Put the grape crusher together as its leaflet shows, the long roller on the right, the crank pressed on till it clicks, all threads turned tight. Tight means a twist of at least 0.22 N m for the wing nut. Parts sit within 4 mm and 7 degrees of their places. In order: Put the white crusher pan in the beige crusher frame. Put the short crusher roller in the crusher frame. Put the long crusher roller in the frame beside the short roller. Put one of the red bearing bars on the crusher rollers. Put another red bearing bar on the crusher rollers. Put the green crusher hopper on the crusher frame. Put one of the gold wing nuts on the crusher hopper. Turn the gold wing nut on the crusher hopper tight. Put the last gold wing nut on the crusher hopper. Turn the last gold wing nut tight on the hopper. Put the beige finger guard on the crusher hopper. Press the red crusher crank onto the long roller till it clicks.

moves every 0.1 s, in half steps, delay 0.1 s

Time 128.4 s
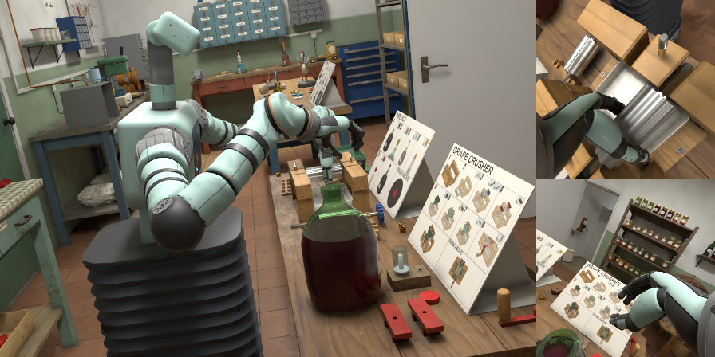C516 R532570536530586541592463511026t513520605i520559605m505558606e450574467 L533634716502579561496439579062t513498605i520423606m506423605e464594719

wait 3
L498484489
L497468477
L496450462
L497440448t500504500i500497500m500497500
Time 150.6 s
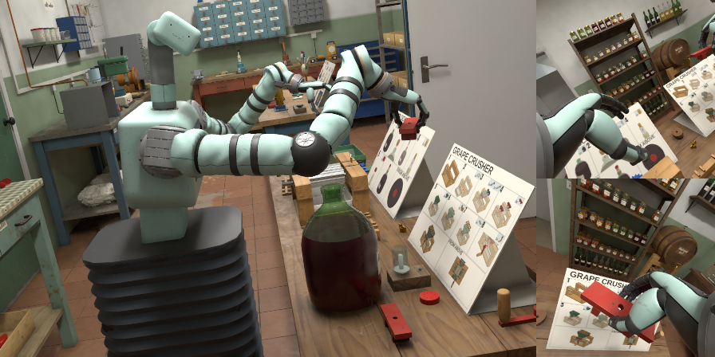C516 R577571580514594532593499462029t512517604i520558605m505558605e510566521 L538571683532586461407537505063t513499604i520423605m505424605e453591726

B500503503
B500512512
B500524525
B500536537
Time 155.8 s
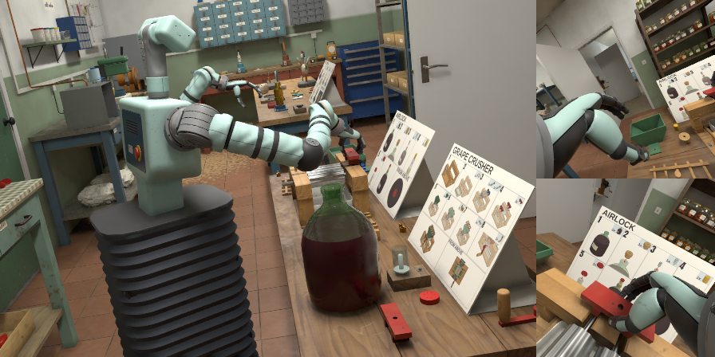C516 R556618709498594535600500505029t513517604i520558605m505558605e514592621 L476571787546586479414537464063t513499604i520423605m505424605e380591788

R498520498
R498514498
hold
R499502496
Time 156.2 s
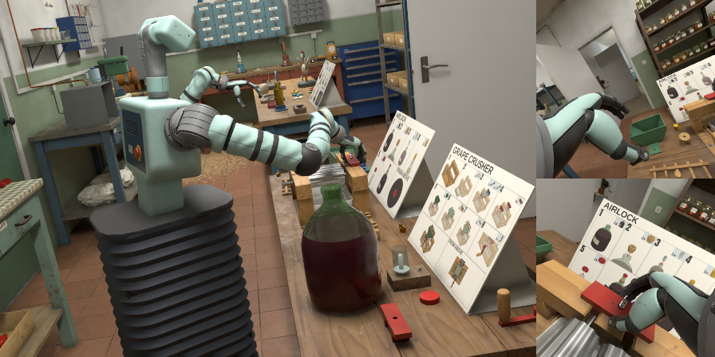C516 R556623709498593536600500505029t513517604i520558605m505558605e513594620 L476571787546586479414537464063t513499604i520423605m505424605e380591788

R498502498
hold
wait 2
Rt500513498i499494499m500493498
Rt500504499i500498499m500497499
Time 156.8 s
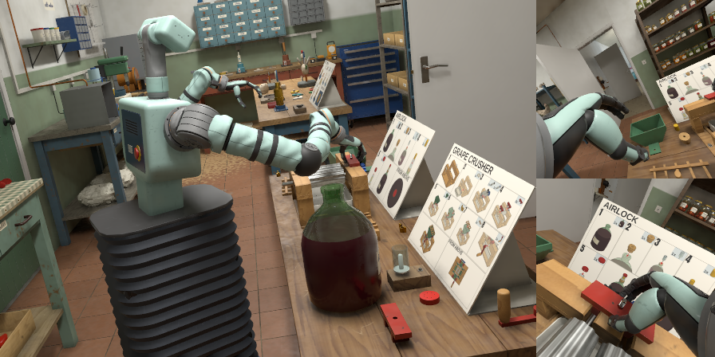C516 R556623709498593536600500505029t514517604i520558605m505558605e513594620 L476571787546586479414537464063t513499604i520423605m505424605e380591788

Rt500499500i500501500m500501500
Rt500498500i500501500m500501500
Rt500498500i500502500m500502500
Rt500497500i500502500m500502500
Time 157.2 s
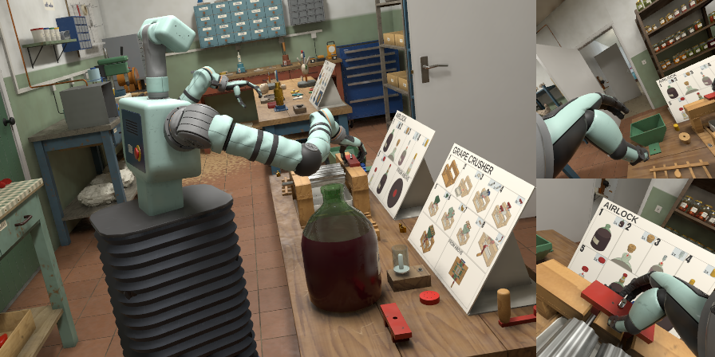C516 R557623709498593536600500505032t514516604i520560605m506560605e513594620 L476571787546586479414537464063t513499604i520423605m505424605e380591788

Rt499493500i500506500m500507500
Rt499491500i500507500m500508500
Rt498490500
Rt497491500
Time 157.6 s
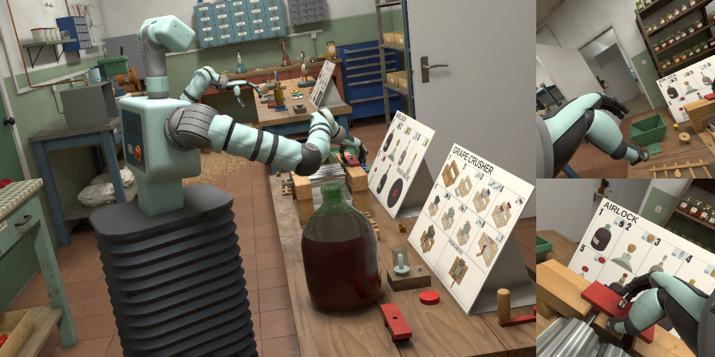C516 R557623709498593536600500505042t515512604i520566605m506567605e513594620 L476571787546586479414537464063t513499604i520423605m505424605e380591788

Rt497492500
Rt497494500
Rt497495500
Rt499501500
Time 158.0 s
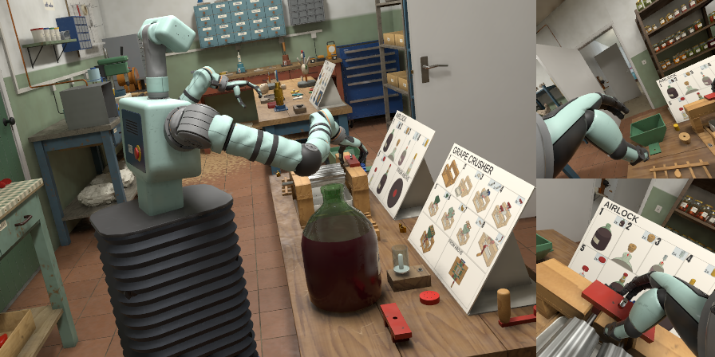C516 R556624709498593536600500505051t513505604i520568605m506569605e513594620 L476571787546586479414537464063t513499604i520423605m505424605e380591788

R498498498t499503500
Rt500505500
hold
R498496498t500505500
R500486498
R501472496t500504501
R499458496t500502500
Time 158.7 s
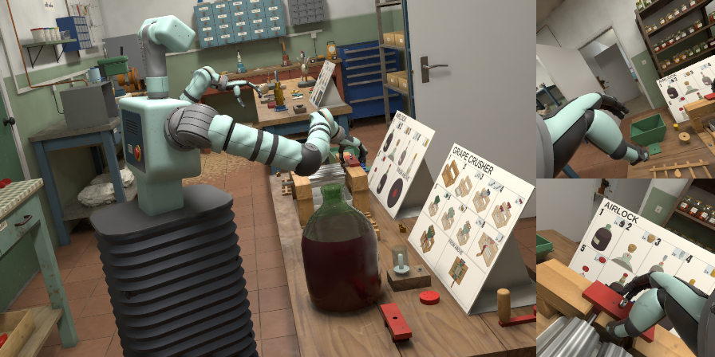C516 R556623709498593536600500505047t512509604i520568605m506569605e513594620 L476571787546586479414537464063t513499604i520423605m505424605e380591788

R498448498t501500500e513474505
R498452500t500499500
R498466498
R498480498
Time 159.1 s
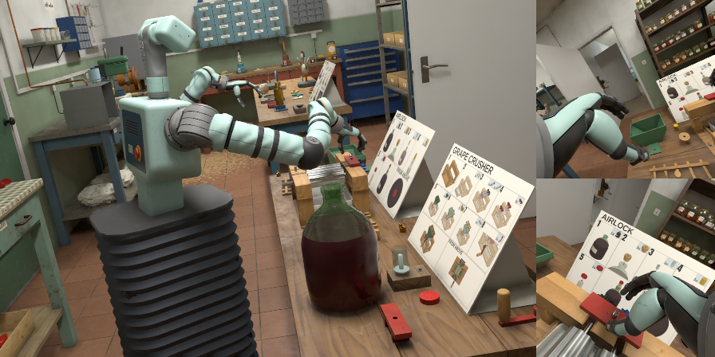C516 R556613709498593536600500505045t513511604i520568605m506569605e515590621 L476571787546586479414537464063t513499604i520423605m505424605e380591788

hold
hold
hold
Re492516510
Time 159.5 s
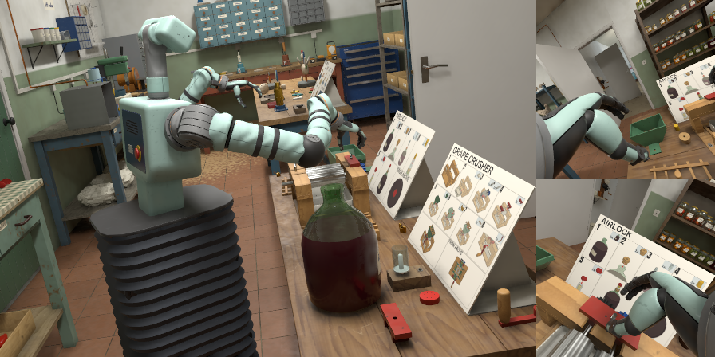C516 R556611709498593536600500505046t513510605i520568605m506569605e515589621 L476571787546586479414537464063t513499604i520423605m505424605e380591788

Re473548527
R500496498e458566540
Re450566548
Re447558554
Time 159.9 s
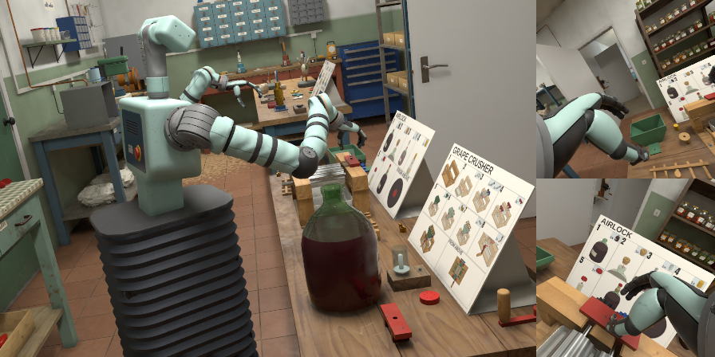C516 R556611709498593536600500505046t513510605i520568605m506569605e510597626 L476571787546586479414537464063t513499604i520423605m505424605e380591788

Re444550559
Re441540563
R499500496e448526556
Re473512531
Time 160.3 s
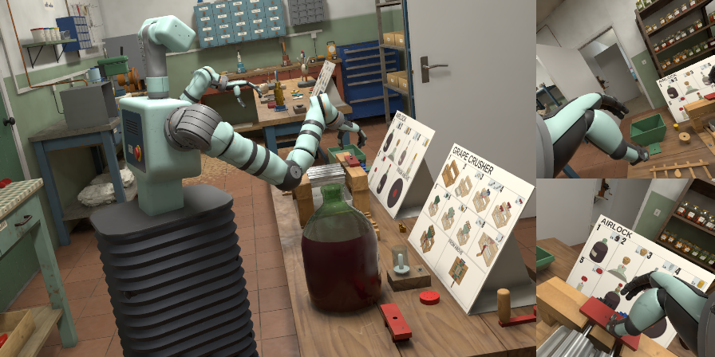C516 R556611709497593536600501505046t513510605i520568605m506569605e498609638 L476571787546586479414537464063t513499604i520423605m505424605e380591788

hold
hold
R498496498
Ri500501500
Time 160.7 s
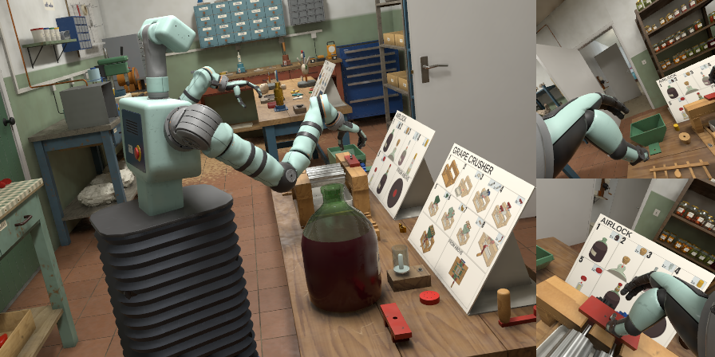C516 R556611709498593536600500505046t513510605i520568605m506569605e494610642 L476571787546586479414537464063t513499604i520423605m505424605e380591788

R501490488500498500500t500496500i500504500m500504500
R506482475500496500500e520492474
R514470454500492498500e530490458
R521458433500486498500e528492457
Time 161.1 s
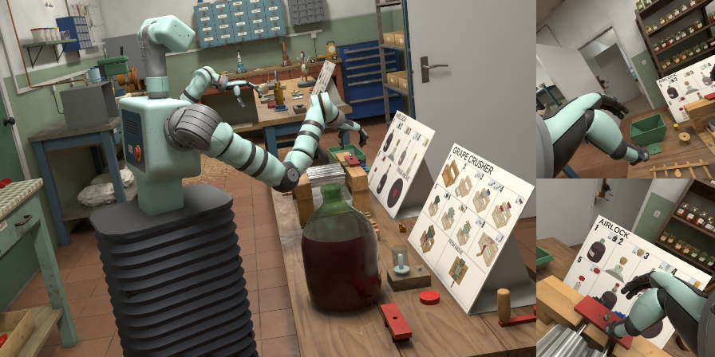C516 R557609705498593535600500507052t513507605i520571605m506572605e496610639 L476571787546586479414537464063t513499604i520423605m505424605e380591788

R524450419500484498500i500501500
R526444413500484498500
R526444410500484498500
R528444410498484498500
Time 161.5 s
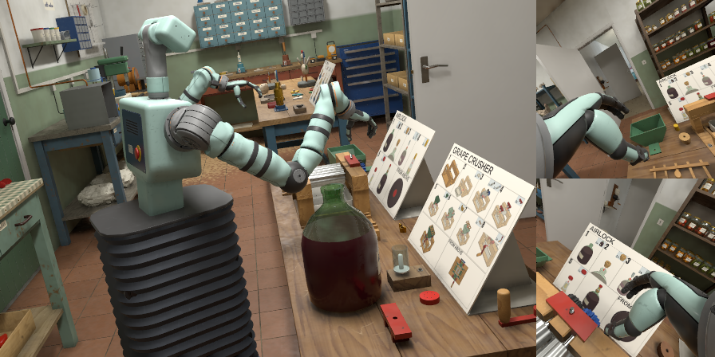C516 R563598687495593536598498519054t513506605i520572605m506573605e502608630 L476571787546586479414537464063t513499604i520423605m505424605e380591788

R528442412498486498500
R528442412500486498500
R528444410500488498500
R526444410500490498500
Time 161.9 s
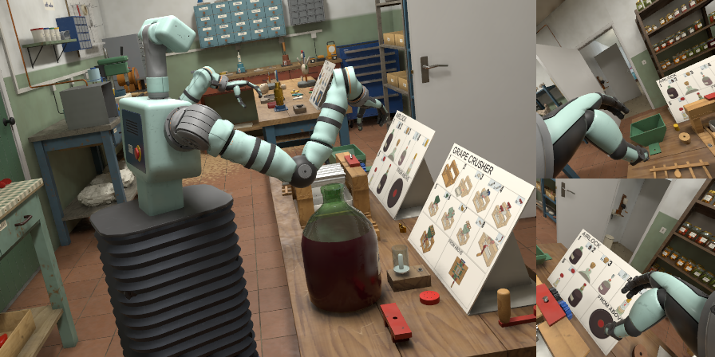C516 R569586668493594535595496530054t513506605i520573605m506573605e508602620 L476571787546586479414537464063t513499604i520423605m505424605e380591788

R526444412500490498500
R526442412500490498500
R526442412498490498500e522448464
R526442412498492498500e520444467
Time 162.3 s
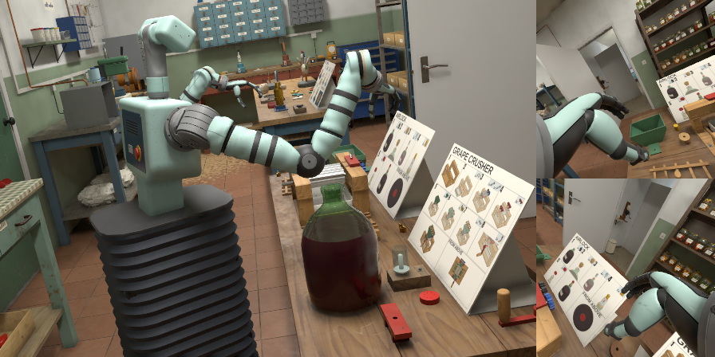C516 R575574648492594534592494538054t513506605i520573605m506573605e514593609 L476571787546586479414537465063t513499604i520423605m505424605e380591788

R526444412500494498500e518442467
R526444412500494498500e515438469
R525446415498494500500e514434472
R524448419498496500500e512430476
